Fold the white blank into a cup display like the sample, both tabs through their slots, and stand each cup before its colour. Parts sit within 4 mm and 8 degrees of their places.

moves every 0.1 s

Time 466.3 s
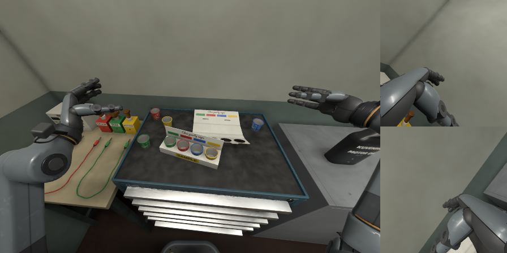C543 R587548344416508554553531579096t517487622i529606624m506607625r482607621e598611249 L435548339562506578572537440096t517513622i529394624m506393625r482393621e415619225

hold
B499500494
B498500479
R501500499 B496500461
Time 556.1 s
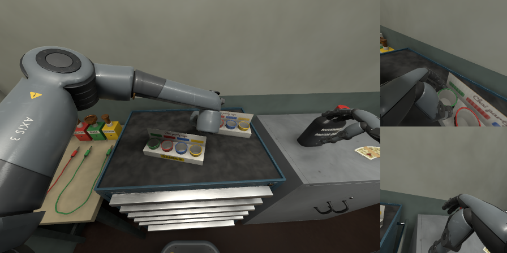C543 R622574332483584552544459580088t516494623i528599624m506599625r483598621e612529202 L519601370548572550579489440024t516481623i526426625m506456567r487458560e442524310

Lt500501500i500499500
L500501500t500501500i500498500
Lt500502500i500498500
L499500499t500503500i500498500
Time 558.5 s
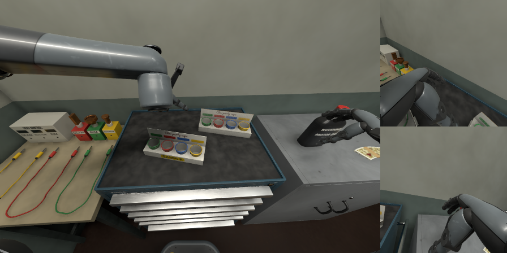C543 R622574332483584552544459580088t516494623i528599624m506599625r483598621e613529202 L485569358548572550579490440060t517506623i528402625m506456575r487460567e405508286

hold
hold
hold
hold
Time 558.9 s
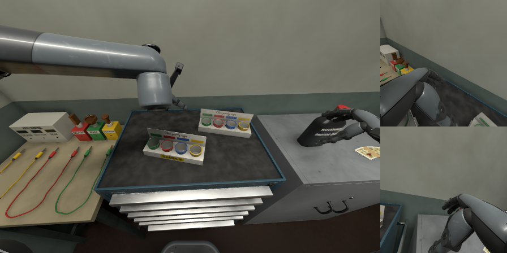C543 R622574332483584552544459580088t516494623i528599624m506599625r483598621e612529202 L485569358548572550579490440060t517506623i528402625m506456575r487460567e405508286

hold
hold
hold
hold
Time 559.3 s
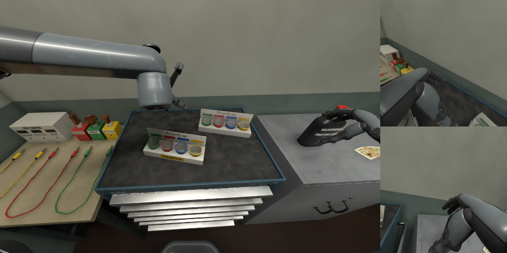C543 R622574332483584552544459580088t516494623i528599624m506599625r483598621e612529202 L485569358548572550579490440060t517506623i528402625m506456575r487460567e405508286

hold
hold
hold
hold
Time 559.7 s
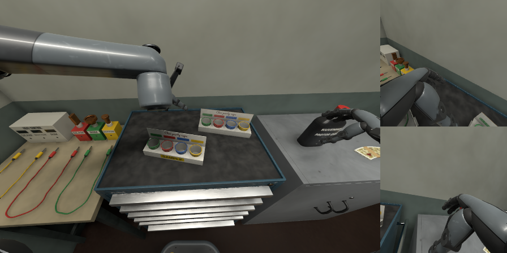C543 R622574332483584552544459580088t516494623i528599624m506599625r483598621e612529202 L485569358548572550579490440060t517506623i528402625m506456575r487460567e405508286

done
